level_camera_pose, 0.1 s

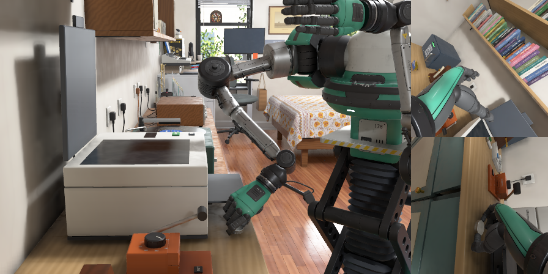R 76 469 1059, -44 85 29, -56 -1 -83, 20, tips 16 23 107, 17 72 108, 6 44 74, -10 40 66, -21 39 60. L 170 -70 884, -95 4 30, 30 3 95, 96, tips 15 12 123, 21 -106 124, 4 -106 125, -13 -107 122, -28 -104 102. Camera 468, 0 20 98, 100 0 0
R519617515456585529444499417020t500500500i500500500m500500500r500500500l500500500 L543483471405504530530503595096t500500500i500500500m500500500r500500500l500500500

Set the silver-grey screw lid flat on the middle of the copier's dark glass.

R519618515457585529444500417019t500500499i500499499m500500497r500500497l501500497 L542483471
